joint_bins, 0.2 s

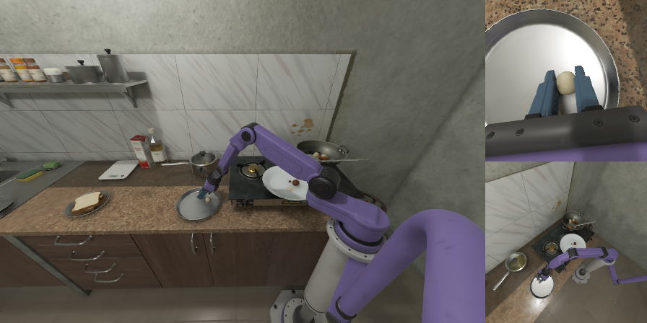R joints -4 -6 65 85 98 18 55, 657 167 827, 45 39 -80, 66 -75 0, 25. Camera 42 476 1448, 59 -61 -53, -72 -70 0

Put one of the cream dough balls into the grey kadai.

129 128 118 135 118 128 139 68
